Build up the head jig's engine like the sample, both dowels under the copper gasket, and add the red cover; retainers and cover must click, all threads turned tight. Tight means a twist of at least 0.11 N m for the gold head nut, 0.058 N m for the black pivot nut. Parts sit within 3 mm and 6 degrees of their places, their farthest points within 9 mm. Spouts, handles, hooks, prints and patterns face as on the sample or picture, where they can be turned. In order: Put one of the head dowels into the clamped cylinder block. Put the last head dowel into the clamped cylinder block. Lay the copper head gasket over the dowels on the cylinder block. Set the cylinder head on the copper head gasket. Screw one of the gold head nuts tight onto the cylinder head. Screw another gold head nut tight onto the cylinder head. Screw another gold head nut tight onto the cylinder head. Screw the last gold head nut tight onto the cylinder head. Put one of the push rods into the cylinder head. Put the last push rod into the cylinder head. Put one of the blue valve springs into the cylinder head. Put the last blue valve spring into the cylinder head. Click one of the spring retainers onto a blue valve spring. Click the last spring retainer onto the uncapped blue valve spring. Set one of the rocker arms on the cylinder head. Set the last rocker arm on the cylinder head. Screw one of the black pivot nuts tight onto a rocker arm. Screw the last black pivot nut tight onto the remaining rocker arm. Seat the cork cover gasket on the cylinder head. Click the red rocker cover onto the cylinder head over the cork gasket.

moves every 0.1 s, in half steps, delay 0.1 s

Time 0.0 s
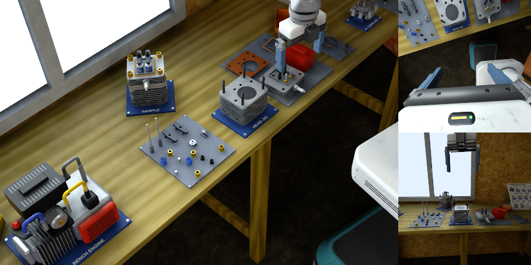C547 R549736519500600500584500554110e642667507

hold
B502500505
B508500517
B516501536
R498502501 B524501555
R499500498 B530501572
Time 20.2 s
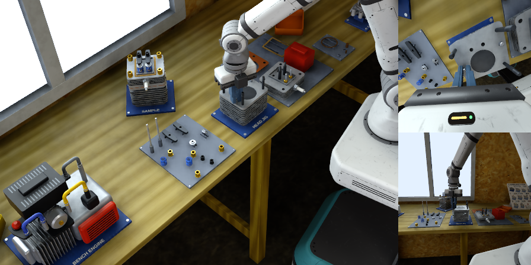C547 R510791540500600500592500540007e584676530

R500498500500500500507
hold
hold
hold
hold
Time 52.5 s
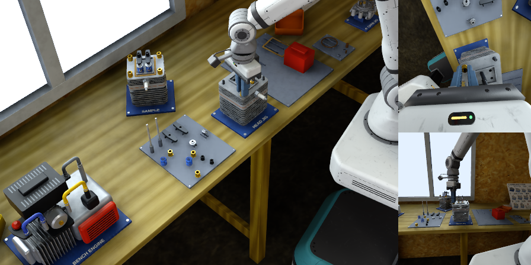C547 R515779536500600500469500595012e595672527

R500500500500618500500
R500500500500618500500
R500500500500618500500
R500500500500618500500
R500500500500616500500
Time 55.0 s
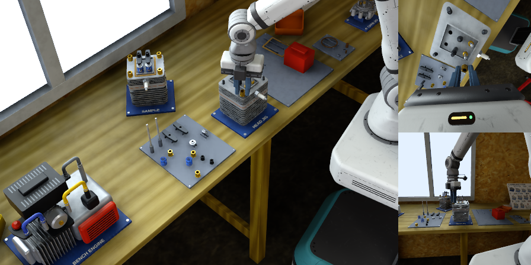C547 R515779536500600500600500497018e594672527

R500500500500382500500
R500500500500384500500
R500500500500384500500
R500498500500382500500
R500498500500382500500
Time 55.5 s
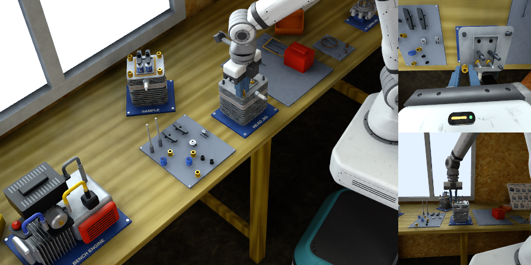C547 R515779536500600500550500587018e595672527

R500500500500382500500
R500500500500382500500
R500500500500382500500
R500500500500382500500
R500500500500382500500
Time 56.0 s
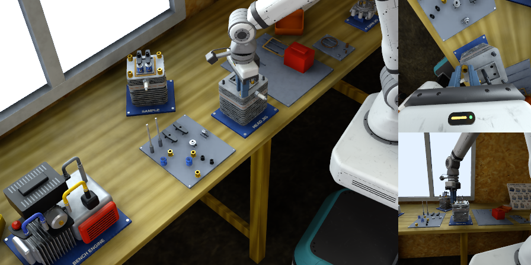C547 R514779536500600499446501584018e594672527

R500500500502382501500
R502500501502382501500
R502498501500382500500
R500498500500382500500
R500500500500384500500
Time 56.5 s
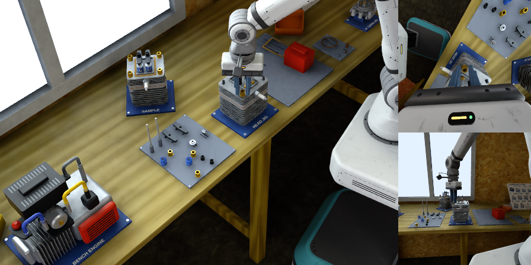C547 R515779536500600500400500490018e594672527

R501500498500392500489
R500500500500430500500
hold
R500500500500496500500
hold
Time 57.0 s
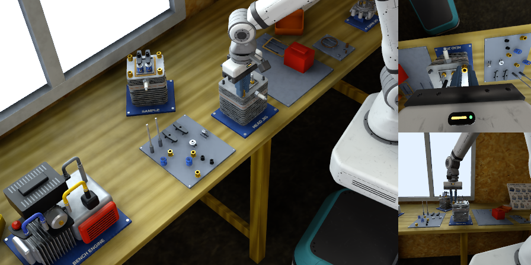C547 R515779536501600500426500433013e594672527

hold
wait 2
R500500500500548500500
R500500500500596500500
R500500500500616500500
R500500500500618500500
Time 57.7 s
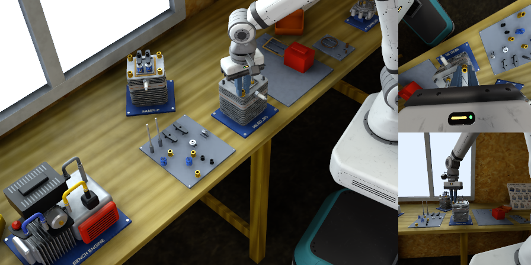C547 R515779536500600500401500483012e594672527

R500500500500618500500
R500500500500618500500
R500500500500618500500
R500500500500618500500
R500500500500618500500
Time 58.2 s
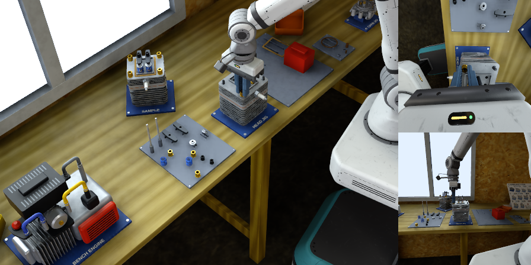C547 R515779536500600500440500580012e594672527

R500500500500618500500
R500500500500618500500
R500500500500618500500
R500500500500618500500
R500500500500618500500
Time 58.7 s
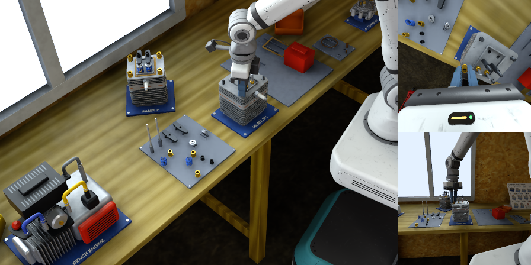C547 R515779536500600500543500590012e594672527

R500500500500618500500
R500500500500618500500
R500500500500618500500
R500500500500618500500
R500500500500618500500
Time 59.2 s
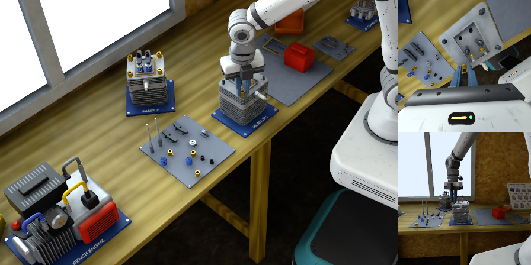C547 R515779536500600500600500503012e594672527

R500500500500616500500
R500500500500616500500
R500500500500618500500
R498500499500618500500
R498500499500610500510
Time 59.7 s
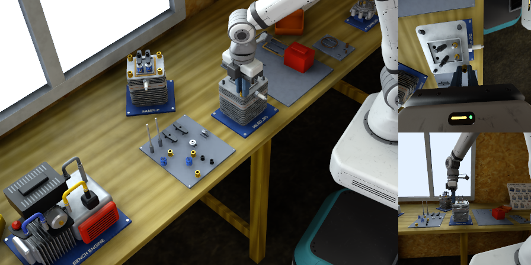C547 R515779536501600500550500413012e594672527

R498500499500570500506
R498500499500526500500
hold
hold
hold
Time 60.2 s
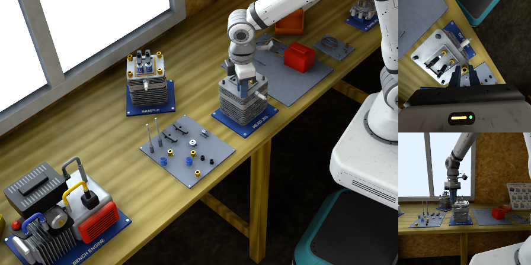C547 R514779536501600500521500402018e594672527

R502500501500492500500
R502500501500454500500
R500498500500412500500
R500498500500392500500
R500500500499388502500
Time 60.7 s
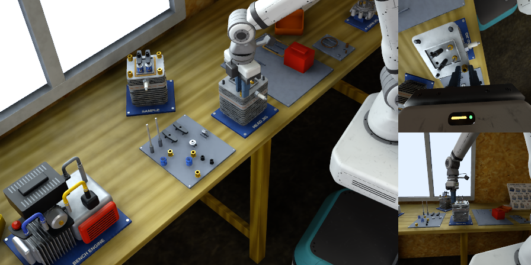C547 R515779536501600500568499427018e594672527

R500500500499386502500
R500500500500386500500
R500500500500386500500
R500500500500388500500
R500500500500388500500
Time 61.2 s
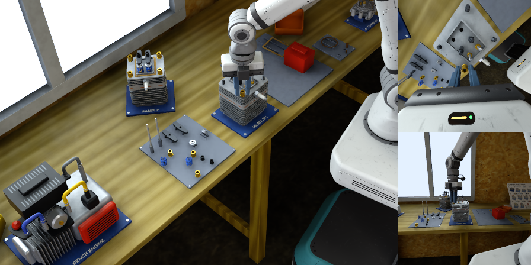C547 R515779536500600500598500522018e594672527

R501500498500386500500
R501500498500386500500
R500500500500388500500
R500500500500388500500
R500500500500388500500
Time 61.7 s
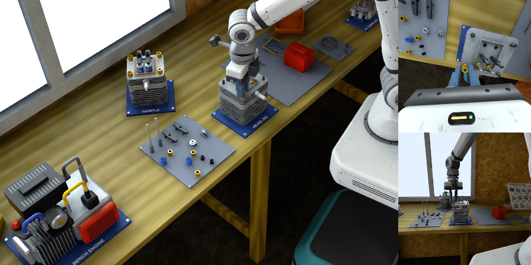C547 R514779536500600499530500596018e594672527

R500498500500386500500
R500498500502386501500
R500500500502388501500
R502500501500388500500
R500500500500386500500
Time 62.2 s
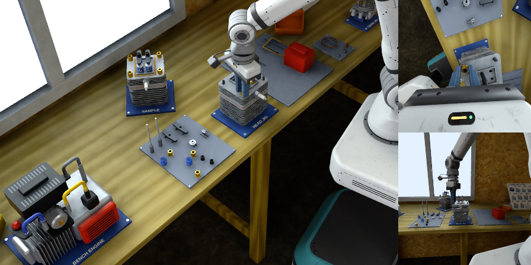C547 R515779536500600500432500573018e594672527

R500500500500394500489
R500500500500434500500
R500500500500476500500
hold
hold
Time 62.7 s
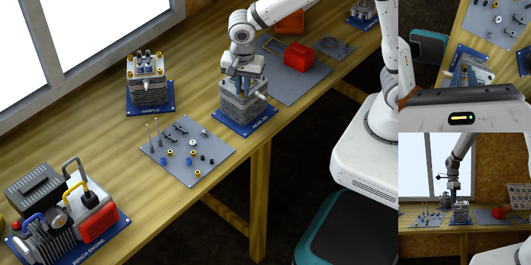C547 R515779536500600500405500531012e594672527

hold
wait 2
R500500500500544500500
R500500500500586500500
R500500500500604500500
R500500500500604500500
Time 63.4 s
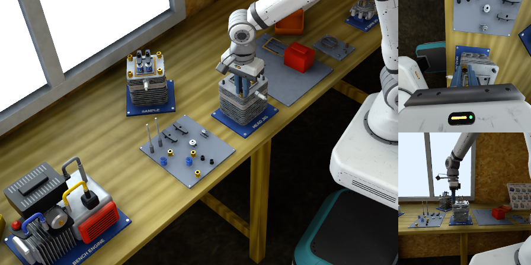C547 R515779536500600500432500573012e594672527

R500500500500606500500
R500500500500606500500
R500500500500606500500
R500500500500604500500
R501500498500604500500
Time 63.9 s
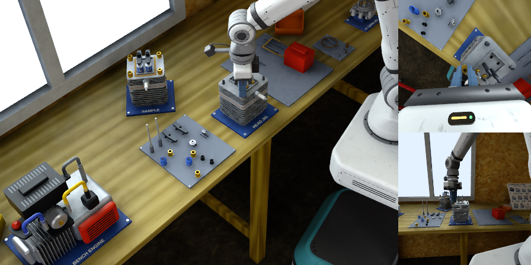C547 R514779536500600500522500597012e594672527

R501500498500606500500
R501500498500606500500
R501500498500606500500
R501500498500606500500
R501500498500604500500
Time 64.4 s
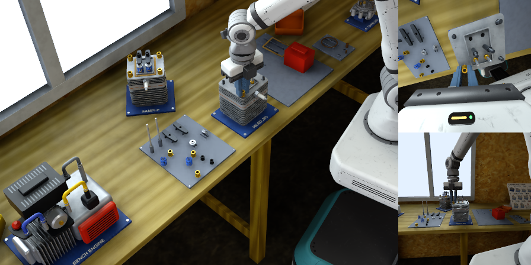C547 R515779536501600500593499536012e594672527

R501500498500604500500
R499500498499600502500
R500500500499564502500
R500500500500524500500
hold
